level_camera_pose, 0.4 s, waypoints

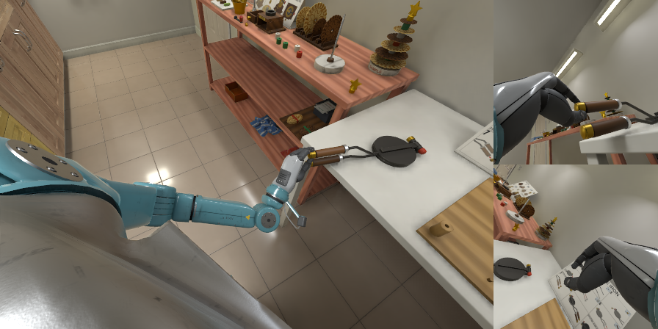R 524 231 205, 21 87 45, 37 -50 79, 12, tips 15 28 124, 15 67 126, 6 44 74. L 185 456 384, 70 19 69, 9 93 -35, 7, tips 15 -32 124, 15 -63 126, 6 -45 63. Base. Head 38 52. Camera 521, 0 79 61, 100 0 0
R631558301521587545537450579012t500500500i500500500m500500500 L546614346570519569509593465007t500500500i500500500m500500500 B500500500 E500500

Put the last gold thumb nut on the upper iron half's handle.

Rt500500501i501500500 L545614346570518569509594467000t501491497i501510498
